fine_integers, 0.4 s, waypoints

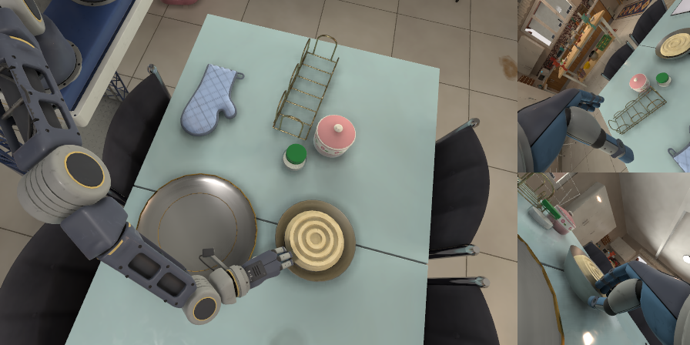R 822 -383 42, 45 37 -82, 63 51 58, 15, tips 13 25 105, 18 53 105, 3 54 105, -10 54 102. L 621 85 394, 0 0 -100, -100 0 0, 81, tips 13 10 103, 18 -89 104, 3 -89 105, -11 -90 102. Camera 762 -480 807, -5 36 -93, 97 25 5
82193,-38324,4221,11900,25025,7962,1540,1292,2549,10473,1767,5315,10514,338,5383,10510,-1047,5392,10240,62093,8477,39443,22217,-22197,-28,8060,1259,1027,10332,1776,-8898,10428,338,-8947,10526,-1057,-9014,10208

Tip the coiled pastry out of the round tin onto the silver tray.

82888,-37732,2603,11908,25019,7943,443,1292,3149,10473,1767,4915,10514,338,4883,10510,-1047,4792,10240,62092,8486,39439,22221,-22199,-14,8060,1259,1027,10332,1776,-8898,10428,338,-8947,10526,-1057,-9014,10208
